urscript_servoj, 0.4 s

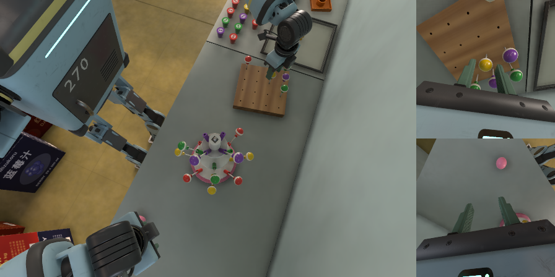R joints 109 67 -99 115 90 -85 -8, 409 -344 1008, -1 0 -100, -82 57 0, 50. L joints 91 40 -89 70 83 -80 4, 567 314 906, -1 0 -100, 45 90 -1, 40. Torso joints 491. Base. Camera 532 -232 1609, -13 29 -95, 93 37 -1
servoj([1.9042, 1.1765, -1.7341, 2.0066, 1.5724, -1.4912, -0.1402]) # right
rq_move(138) # right
servoj([1.5858, 0.6987, -1.5511, 1.2258, 1.4556, -1.3958, 0.0728]) # left
rq_move(163) # left
set_torso([0.491])
set_base([0.000, 0.000, 0.0000])

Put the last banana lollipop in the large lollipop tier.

servoj([1.5485, 0.6812, -1.5520, 1.1943, 1.4389, -1.3588, 0.0621]) # left
